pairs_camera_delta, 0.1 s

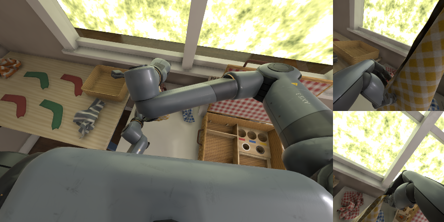R -37 -135 504, -3 18 98, 41 -90 18, 0, tips 16 46 122, 24 53 126, 6 47 123, -14 43 56. L -87 -11 731, 64 -12 76, 58 72 -37, 31, tips 17 -23 124, 26 -71 125, 6 -70 125, -13 -40 66. Base. Head 6 63. Camera 1601, 0 -46 -89

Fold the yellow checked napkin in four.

R: position x=+0 y=+0 z=+0 thumb thumb_x=+6 thumb_y=+30 thumb_z=-17 index index_x=-2 index_y=-22 index_z=-10 middle middle_x=+0 middle_y=-13 middle_z=-9 ring ring_x=+0 ring_y=-1 ring_z=+1 | L: position x=-1 y=+3 z=-1 grip=-11 thumb thumb_x=+0 thumb_y=-5 thumb_z=+0 index index_x=+0 index_y=+5 index_z=+0 middle middle_x=+0 middle_y=+5 middle_z=+0 ring ring_x=+0 ring_y=+0 ring_z=+1 | base forward=+0 left=+0 turn_left=+0.0
